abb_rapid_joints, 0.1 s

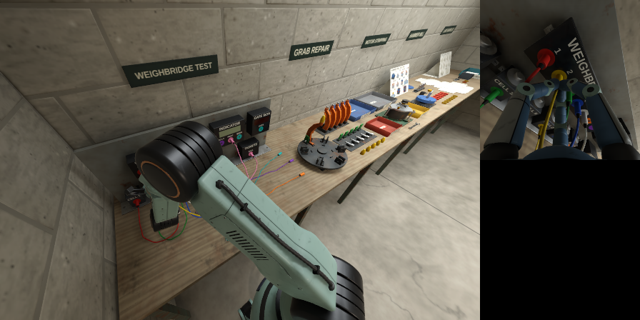R joints -32 42 112 35 -68 46, 623 243 1057, 100 -1 -10, 4 -87 49, 2, tips 0 -8 145, 4 3 144, -10 8 147. Torso joints 310. Base. Camera 34 167 1567, 62 -38 -69, -52 -85 0
MoveAbsJ [-31.8,42.1,112.0,35.2,-67.6,45.7], vmax, fine, tool0;
g_MoveTo 1.6;
Set_thumb [0.0,-8.5,145.4];
Set_index [4.1,3.3,144.1];
Set_middle [-10.0,7.8,146.7];
Set_torso [309.8];
Set_base [0.0,0.0,0.0];

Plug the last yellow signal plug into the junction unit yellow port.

MoveAbsJ [-31.5,42.3,112.0,34.5,-68.3,46.2], vmax, fine, tool0;
g_MoveTo 0.0;
Set_thumb [0.0,-3.2,143.5];
Set_index [2.2,1.3,143.1];
Set_middle [-1.8,0.8,142.9];
Set_base [0.3,0.0,0.0];
